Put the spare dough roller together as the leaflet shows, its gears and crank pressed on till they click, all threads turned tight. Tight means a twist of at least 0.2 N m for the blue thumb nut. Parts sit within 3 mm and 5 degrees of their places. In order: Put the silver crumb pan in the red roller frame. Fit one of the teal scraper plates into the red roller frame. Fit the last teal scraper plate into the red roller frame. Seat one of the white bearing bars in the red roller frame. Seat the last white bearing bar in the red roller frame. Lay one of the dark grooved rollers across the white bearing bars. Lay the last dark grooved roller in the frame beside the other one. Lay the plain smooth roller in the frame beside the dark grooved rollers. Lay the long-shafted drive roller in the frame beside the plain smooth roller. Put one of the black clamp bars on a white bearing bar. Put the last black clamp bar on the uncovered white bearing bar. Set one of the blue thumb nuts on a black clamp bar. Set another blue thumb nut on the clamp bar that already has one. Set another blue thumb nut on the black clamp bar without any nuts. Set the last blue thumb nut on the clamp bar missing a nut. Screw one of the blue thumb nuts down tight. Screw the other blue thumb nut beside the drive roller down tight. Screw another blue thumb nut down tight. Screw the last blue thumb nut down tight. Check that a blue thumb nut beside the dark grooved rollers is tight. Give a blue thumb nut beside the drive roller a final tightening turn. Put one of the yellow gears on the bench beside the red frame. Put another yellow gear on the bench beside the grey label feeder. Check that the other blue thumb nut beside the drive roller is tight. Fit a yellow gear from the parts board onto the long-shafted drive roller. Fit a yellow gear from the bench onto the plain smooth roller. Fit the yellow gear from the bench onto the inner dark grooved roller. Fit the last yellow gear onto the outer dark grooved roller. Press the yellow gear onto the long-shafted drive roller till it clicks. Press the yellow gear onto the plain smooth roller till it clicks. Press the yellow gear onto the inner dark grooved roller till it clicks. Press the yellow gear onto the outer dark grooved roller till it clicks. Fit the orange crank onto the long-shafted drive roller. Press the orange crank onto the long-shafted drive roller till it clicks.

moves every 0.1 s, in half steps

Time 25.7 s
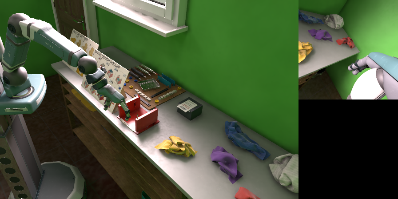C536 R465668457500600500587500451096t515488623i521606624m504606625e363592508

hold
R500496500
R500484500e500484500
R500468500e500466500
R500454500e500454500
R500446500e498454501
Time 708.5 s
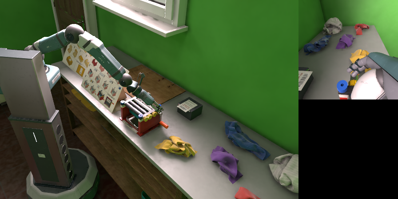C536 R514716535557573539546511412088t515495624i521598625m505597625e404621558

R504504498
R504504498m499503501
R504504496
R504500496
R504494496m498504500
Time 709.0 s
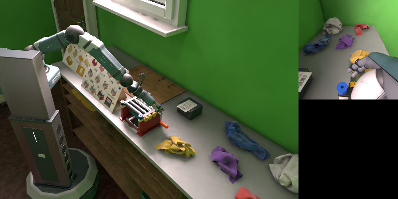C536 R515716534556573539546512412088t515495624i521598625m505596626e405621558

R502484496
R500468498
R500462500m501499499
hold
hold
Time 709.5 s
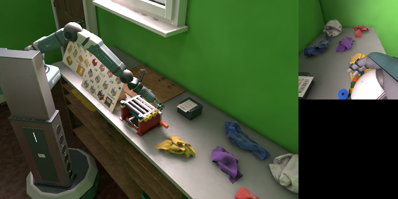C536 R515710534556573539545512412089t515495624i521598625m504599625e403618558

R500500500
R500498500500500500500
hold
R498498500
R486484495502502506500
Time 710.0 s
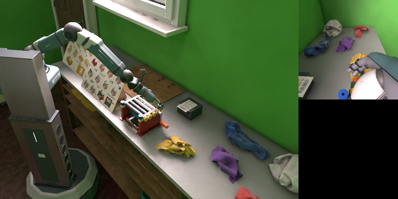C536 R515710534556573539545512412089t515495624i521598625m504599625e403618558

R469464486503502514500
R438458474504504524500
R406466464508506535500
R386480459510508539500
R378490460510508539500
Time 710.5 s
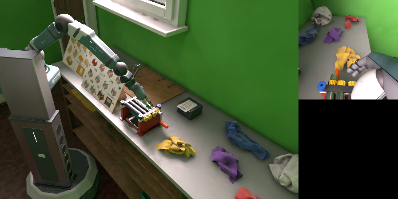C536 R497703527541582541537526411089t515495624i521598625m504599625e393606557

R378502464512506539500
R382510468514506539500
R405524478512504533500
R437536486510502525500
R468532492507500514500
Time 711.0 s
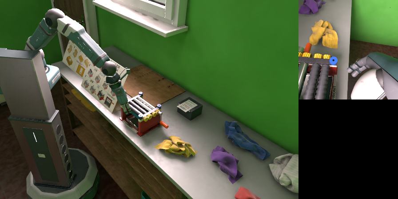C536 R471707521519586548523543413089t515495624i521598625m504599625e385600553

hold
R498502498500500502500
R498498500
R498500500
R485508511496492496500
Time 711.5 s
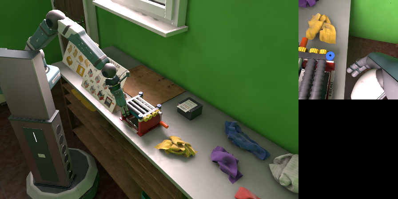C536 R469709521516586549522545413089t515495624i521598625m504599625e386601553

R466518528491482491500
R441528546485472487500
R424536557479464485500
R414542565475460484500
R410544566471460484500
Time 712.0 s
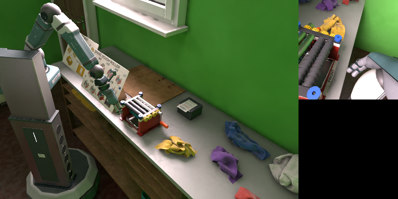C536 R456715530515590540544530415089t515495624i521598625m504599625e379594558

R408544564471460484500
R412542560471462484500
R427536551475470488500
R445528539481478491500
R469516522488488495500
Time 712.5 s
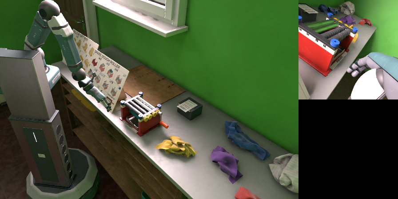C536 R435726544517596522571503430089t515495624i521598625m504599625e377592561

R489506511496494498500
R500502504
hold
hold
Ri499501500m500496500
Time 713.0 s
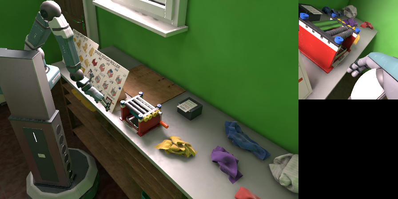C536 R432727546518596520574500433089t515495624i521598625m504598625e378592561

Rt500498500i498503500m500481495
Rt500495499i496506499m501456479
Rt500494499i495506498m501454461
Rt500495499m501469459
Rm501487475
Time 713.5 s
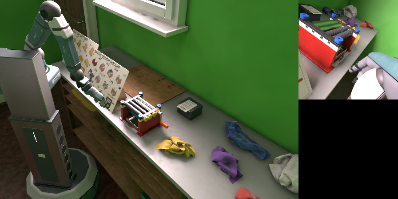C536 R432727546518596520574500433072t515489623i516603625m505548588e378592561

Rm501496490
Rm501498494
hold
hold
hold
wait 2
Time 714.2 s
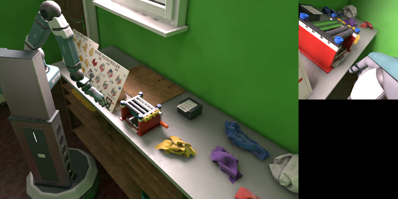C536 R432727546518596520574500433070t515488623i515602625m507543575e378592561

B498500502
B492500506
B484500514
B476500522
B468499530
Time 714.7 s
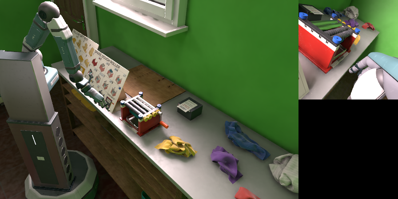C536 R432727543517596520576500435070t515488623i515602625m507543575e378592557

B460499536
R500500500 B453498542
B447498546
B442497551
B437497555
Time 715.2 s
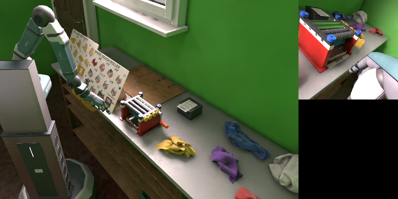C536 R432727534514596523585500448070t515488623i515602625m507543575e377592539

B432496559
B429496561
R502500501 B426496563
B425495564
B425495566
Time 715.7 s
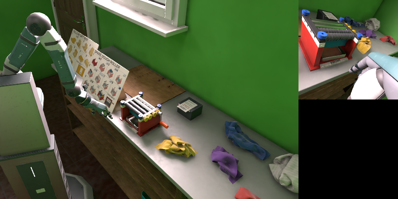C536 R436727520508596526596500470070t515488623i515602625m507543575e380592513

R500500500 B425495565
B426495562
B428496561
B431496558
B435496555
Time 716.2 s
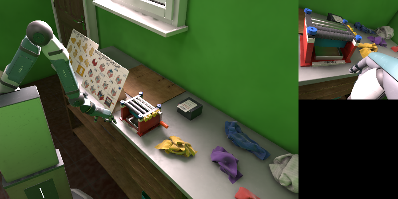C536 R442727508503596527600500490070t515488623i515602625m507543575e390592488

B440496552
B446497546
B452497540
B458498535
R500500500 B465498528
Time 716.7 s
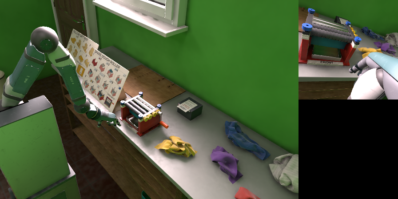C536 R449727500498596527600500508070t515488623i515602625m507543575e400592472

B473499521
B482499515
B490499508
hold
R500500500
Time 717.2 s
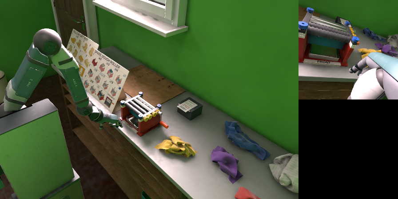C536 R451727497497596527599500511070t515488623i515602625m507543575e404592467

hold
hold
hold
hold
hold
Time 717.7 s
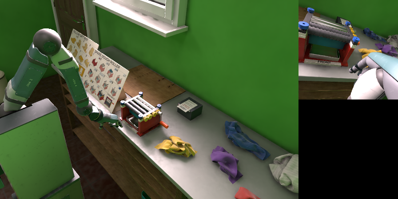C536 R451727498497596526599500512070t515488623i515602625m507543575e404592467

hold
hold
B500500500
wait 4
R511508514497488490500t500504501i499498500
R521518531493476478500t500517501i499488500
R532530549488464464500t500516501
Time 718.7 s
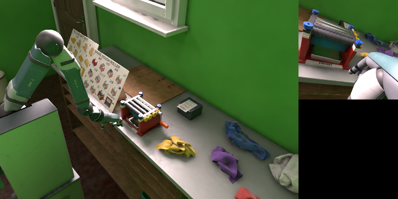C536 R452728499500597525598495517066t515490624i515599626m507543575e407595469

R537538562486458455500t500513500i500493499
R538540567484456449500t500512500i500491500
R535540566484458449500t500514500i500488500
R528534557486468455500t500513500i500489500
R520524543492478466500t500510500i500489500
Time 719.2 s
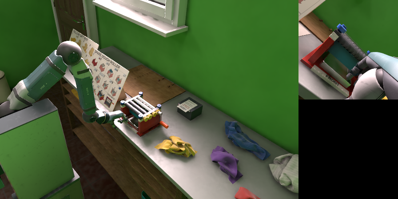C536 R464738515534593517575463554031t515516624i515579625m507543575e418612483

R510512523495488481500t500509500i500488500
R502504509t500508500i500487500
Rt500508500i500493500
Rt500503500i500495500
Rt500504500
